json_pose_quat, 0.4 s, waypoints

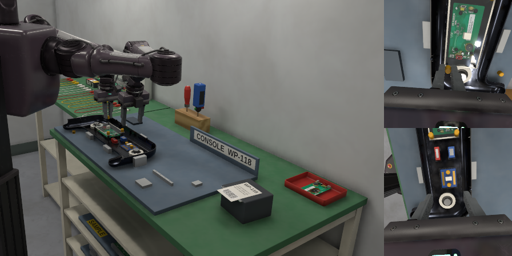R 333 -301 145, 10 14 -98, 81 -58 0, 62. L 519 -96 81, 0 0 -100, -81 58 0, 12. Base. Camera -1024 -943 664, 90 26 -34, 29 -95 4
{"right": {"position": [0.333, -0.301, 0.145], "rotation": [0.040, -0.886, -0.455, -0.077], "gripper": 0.062}, "left": {"position": [0.519, -0.096, 0.081], "rotation": [0.001, 0.456, -0.890, -0.002], "gripper": 0.012}, "base": [0.000, 0.000, 0.000]}

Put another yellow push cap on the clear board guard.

{"left": {"position": [0.521, -0.097, 0.069], "rotation": [0.001, 0.455, -0.891, 0.003], "gripper": 0.000}}
